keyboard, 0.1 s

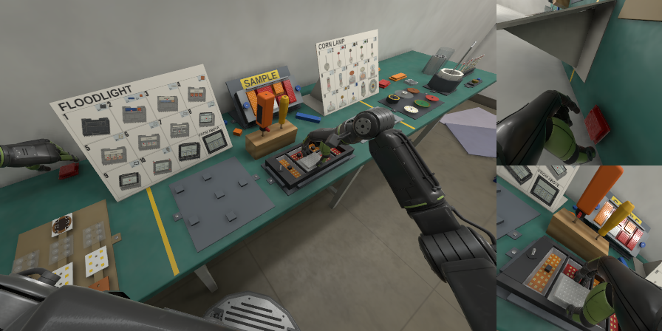R 216 457 444, -3 100 -2, -52 0 85, 39, tips 15 18 124, 24 72 125, 6 72 125, -10 43 56, -22 42 51. L -621 468 426, -27 83 48, -87 0 -50, 44, tips 15 -6 125, 15 -86 125, 6 -44 75, -10 -40 66, -22 -39 59. Base. Head 12 48. Camera 506, 0 74 67, 100 0 0

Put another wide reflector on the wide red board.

R> x14 L> f5 s1 e1 x3 thumb 0 2 0 index 0 2 0 middle 0 0 -1
